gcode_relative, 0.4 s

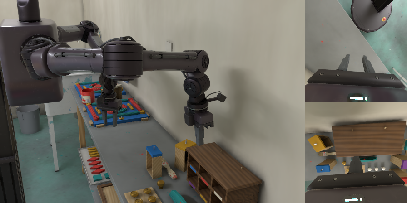R 547 -356 227, 12 0 -99, 3 -100 0, 0. L 351 137 120, 0 0 -100, -72 69 0, 40. Base. Camera 49 -1184 719, 34 88 -34, 93 -36 0

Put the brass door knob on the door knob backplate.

T1 G91 G1 X0.4 Y0.0 Z-0.2
T2 G91 G1 X0.3 Y0.0 Z-0.1
M100 (base) -0.2 -96.3 0.2
